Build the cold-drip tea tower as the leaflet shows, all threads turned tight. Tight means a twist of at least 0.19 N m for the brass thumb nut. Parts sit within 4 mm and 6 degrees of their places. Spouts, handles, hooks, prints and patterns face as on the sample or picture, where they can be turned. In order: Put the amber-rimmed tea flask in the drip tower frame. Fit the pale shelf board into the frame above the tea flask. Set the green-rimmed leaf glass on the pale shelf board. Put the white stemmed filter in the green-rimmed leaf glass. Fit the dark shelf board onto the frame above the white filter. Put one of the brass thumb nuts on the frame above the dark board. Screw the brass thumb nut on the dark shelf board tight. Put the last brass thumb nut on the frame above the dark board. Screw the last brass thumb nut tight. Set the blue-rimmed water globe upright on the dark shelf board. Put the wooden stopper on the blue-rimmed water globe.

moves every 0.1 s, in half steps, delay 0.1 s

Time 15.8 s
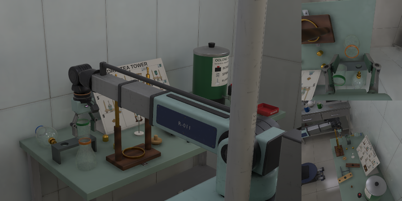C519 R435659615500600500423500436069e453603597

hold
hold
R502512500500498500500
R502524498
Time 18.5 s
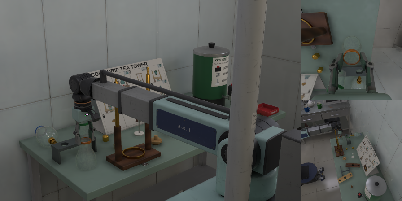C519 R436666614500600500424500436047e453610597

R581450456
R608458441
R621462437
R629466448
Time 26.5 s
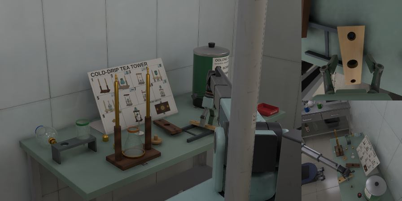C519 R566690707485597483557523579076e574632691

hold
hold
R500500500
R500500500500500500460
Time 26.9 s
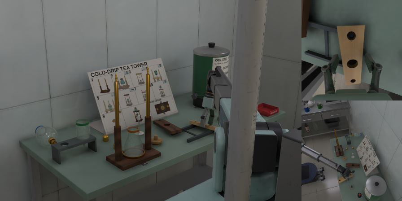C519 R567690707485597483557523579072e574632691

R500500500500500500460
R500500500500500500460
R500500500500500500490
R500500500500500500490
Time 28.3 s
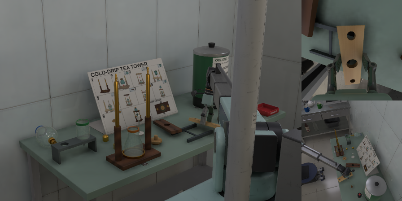C519 R566686706485597483556523579056e573627690

R433392448508472501500
R427390444508470501500
R427390442508472501500
R427390442506472501500
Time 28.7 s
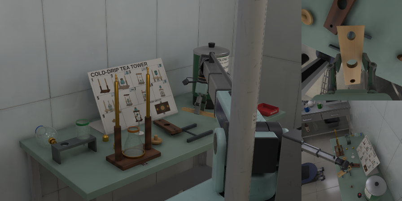C519 R555667698487598486544519588056e563611681

R427390442506472501500
R427392442506470501500
R427392442506470501500
R427390444506470501500
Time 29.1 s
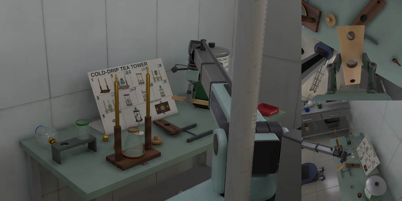C519 R543649689489599488528515595056e551595671

R427390444506470499500
R427390442506470499500
R427392442506470499500
R427392442506470499500
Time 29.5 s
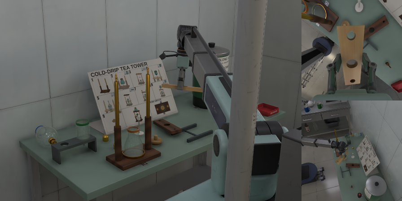C519 R531631679491599490512511599056e539579661

R427392442506470499500
R427392442506470499500
R424394441506470499500
R421404433504468500500
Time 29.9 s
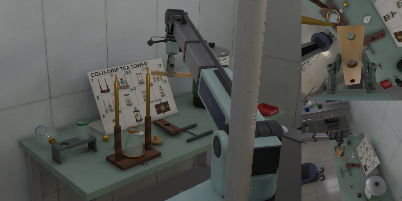C519 R518613670493599492494507600056e528563651

R416414425506464499500
R413432414506460499500
R410448406508458497500
R407466400506456497500
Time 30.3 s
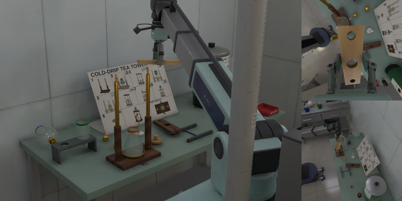C519 R505598658495600495475504597056e515550639

R405480397506454497500
R407486394506454497500
R411490398506456497500
R427500414506464497500
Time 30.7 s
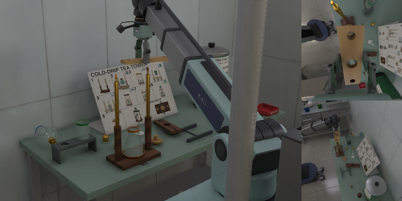C519 R489594641498600498451501587056e500547622

R446508438504472498500
R470510465
hold
hold
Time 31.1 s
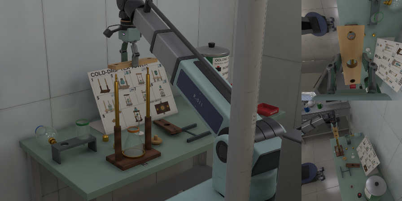C519 R479594629500600500436500577056e491547610

hold
hold
R500506500507498505500
R502516502513498510500
R502522500513498510500
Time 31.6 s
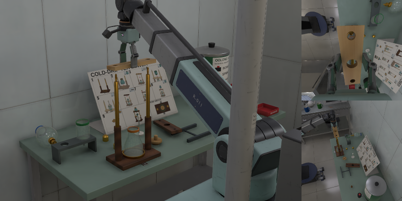C519 R479595629499600501435499576056e491548609

R502526500511498509500
R500528500
R500530500
R500536502
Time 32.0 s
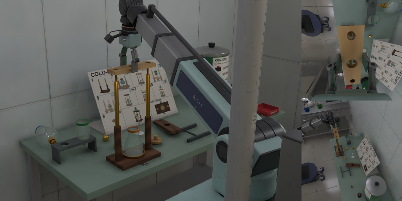C519 R479599629494600507435491575056e494552605

R500540500
R500538500
R500534500
R500530500
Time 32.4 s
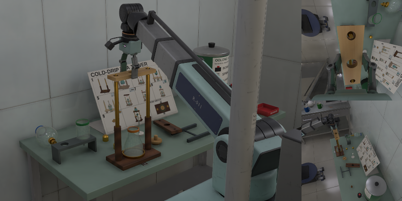C519 R479605629494600507435490575056e494557605

R502528500
R502536500
R502546500502500502500
R500560500504500503500
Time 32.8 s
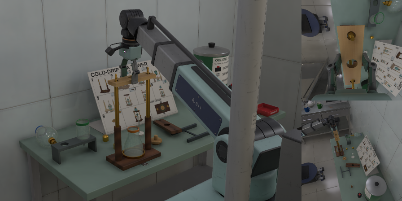C519 R479610629494600507435490575056e494562605

R500568500
R500574498504500503500
R500576500504500503500
R500576500504500503500
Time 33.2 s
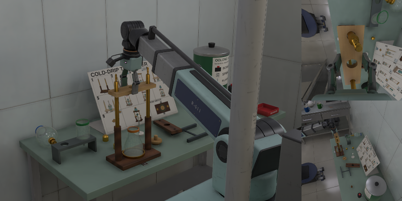C519 R479621629492599509435488575056e495571603

R500576500
R500576500502500502500
R500576500
R502576500
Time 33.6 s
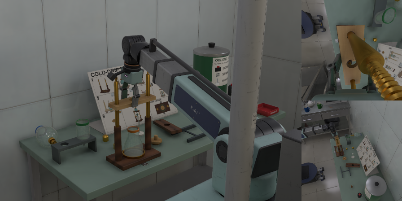C519 R479634629491599511435485574056e496583602

R502574498
R502564498
R500554498
R500540500
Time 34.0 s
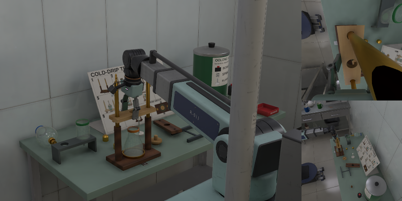C519 R479646629490599512435485574056e497593601

R500530500
hold
hold
R500502500
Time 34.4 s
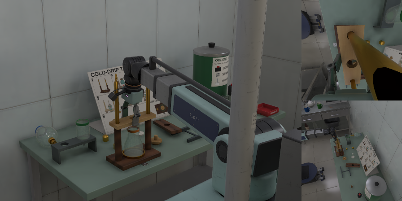C519 R479652629490599512435485574056e497598601

hold
hold
R500502500500500500510
hold
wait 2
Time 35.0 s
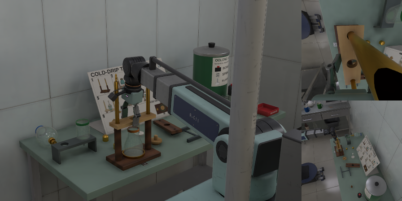C519 R479652629490599512435485574066e497598601

R500488500
R500464500
R500434500
R500404500
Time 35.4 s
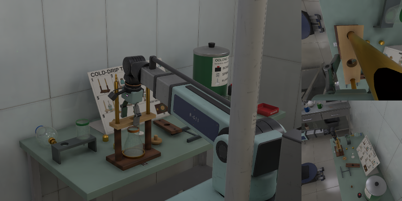C519 R479650629490599512435485574066e497597601

R498384500
R496374502500498500500
R475400509497482494508
R438450524493456489500
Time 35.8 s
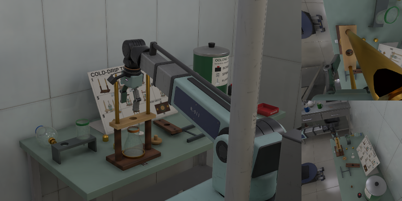C519 R479633629490599512435485574066e497582601

R401502534490442483511
R380536541490442483500
R376552539490454487500
R375558535493468493500
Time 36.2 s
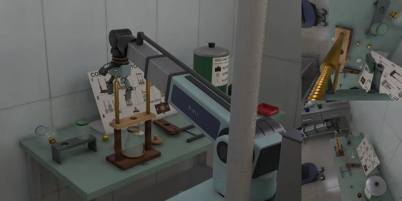C519 R466629634495600506417493555077e482577610

R375562533496478497500
R375562531498484498500
R379566533498486498500
R389576536498486498500
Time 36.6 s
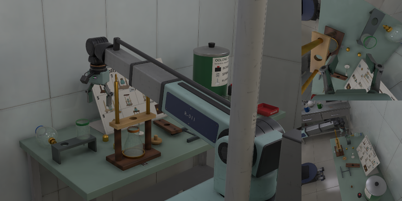C519 R446639639499600502409498541077e461585619

R413578533498488498500
R446576523
R473558511
R490534503
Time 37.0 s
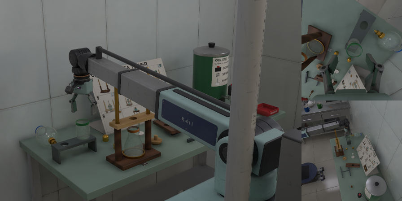C519 R430651645500600500406500535077e446596626

hold
hold
hold
R500514502
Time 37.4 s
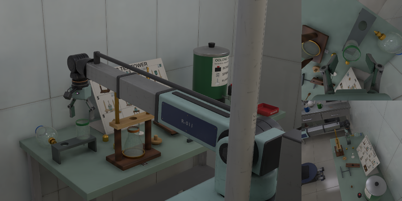C519 R429655645500600500406500534077e445600626

R502526502
R502534502
R500534502
R500528502
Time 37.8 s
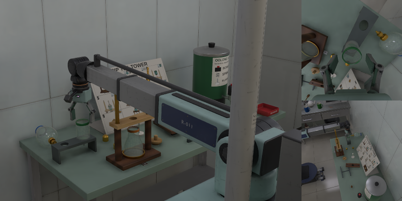C519 R429659645500600500406500534077e445603626

R500522500
R500514500
hold
hold
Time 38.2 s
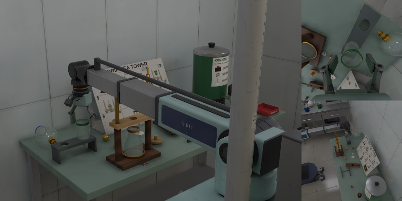C519 R429663646500600500406500534077e445606626

R500500500498500500496
R500500500
R500500500500500500460
R500500500500500500460
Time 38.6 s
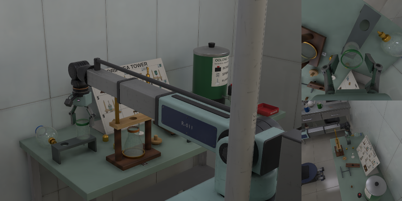C519 R429663646500600500406500534070e445607627

R500500500500500500460
R500502500500500500490
R500500500500500500490
R500500500500500500490
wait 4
R500480500
R502456500
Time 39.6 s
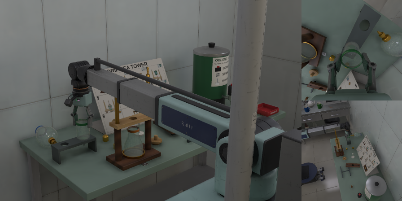C519 R429663646500600500406500534055e445607627

R509420495
R517396492
R533380488
R548378484
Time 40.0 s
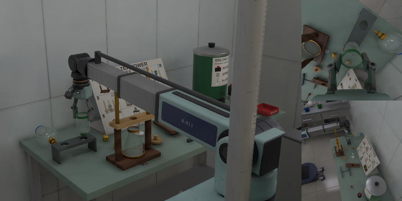C519 R430652645500600500406500534055e446597626

R574394479
R596412474
R615434472
R625448471500498500500
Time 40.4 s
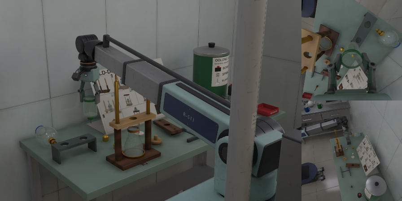C519 R440634642500600500406500534055e456582623

R631454470
R631458470
R631458470500500498500
R625462471
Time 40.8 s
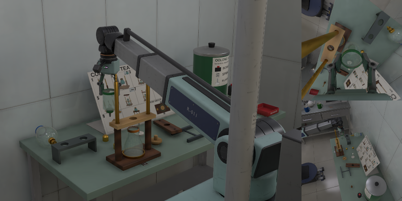C519 R462626637499600500406499534055e476575617

R604474475
R576490483
R543500489
hold
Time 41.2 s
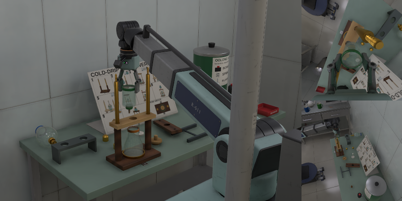C519 R480621633500600500406500534055e492571612

hold
hold
hold
R500510500
R500522500
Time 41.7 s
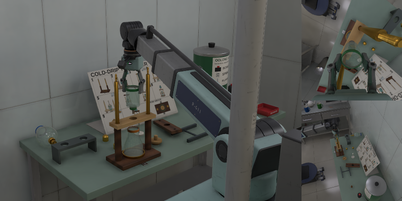C519 R482622632500600500406500534055e494571611

R500530500
R500534500
R500536500
R500540500
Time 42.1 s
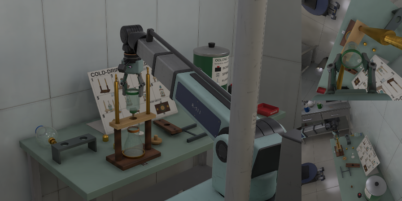C519 R482626632500600500406500534055e494575611

R500538500
R500536500
R500530500
R500524500
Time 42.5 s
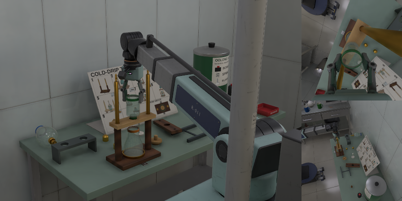C519 R482632632500600500406500534055e494580611

hold
R500506500
hold
hold
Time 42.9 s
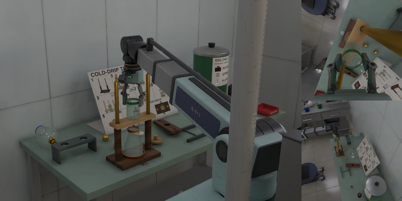C519 R482635632500600500406500534055e494583611

R500502500500500500512
hold
hold
hold
hold
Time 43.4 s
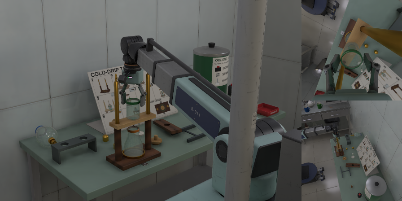C519 R482635632500600500406500534067e494583611

hold
R500488500
R500468500
R495448513498504502475
R488434536496510502500
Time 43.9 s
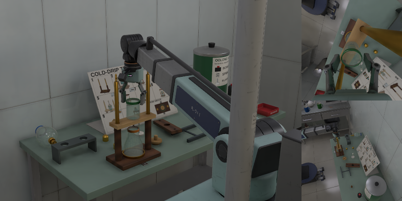C519 R482632632500600500406500534067e494582611

R490448568491522505467
R498476599487532508500
R512510617485538510500
R525536624485536510500
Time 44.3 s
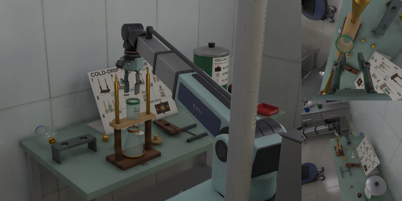C519 R481625643496600495411499545034e494574622

R531554621487530508500
R534564619491522505500
R534572615494516503500
R530578611494512503500
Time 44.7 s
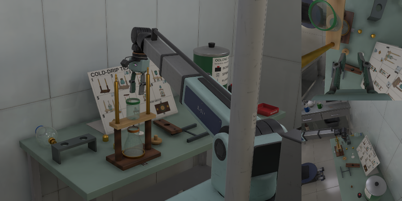C519 R486634664491599489420499560034e499580644

R521584608496510502500
R509590606
R498594599500504500500
R491596592500502500500
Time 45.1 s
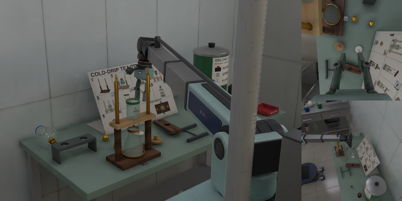C519 R489648681489599487423500564034e503592663

R489592574
R490582548
R491560523
R495534507
